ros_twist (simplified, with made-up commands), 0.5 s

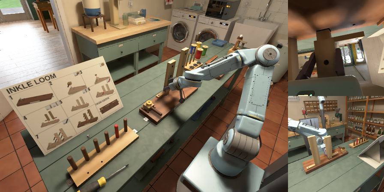R 501 -16 93, 71 -1 -70, 0 100 -1, 49. Camera 140 576 601, 51 -57 -65, -72 -70 5

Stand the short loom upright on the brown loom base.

twist: {linear: {x: 0.001, y: 0.000, z: -0.016}, angular: {x: 0.00, y: 0.00, z: 0.00}}
gripper: {position: 0.040}
